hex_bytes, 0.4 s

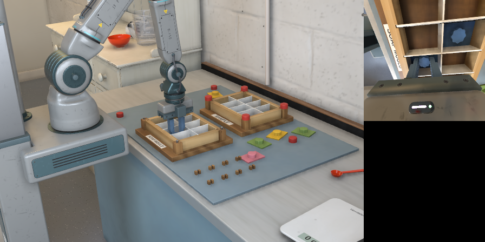R -54 696 1518, 0 100 0, 86 0 51, 26. Base. Camera 742, -2 39 92, 100 5 0

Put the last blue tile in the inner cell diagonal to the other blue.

80180181F800800800D9E800800800
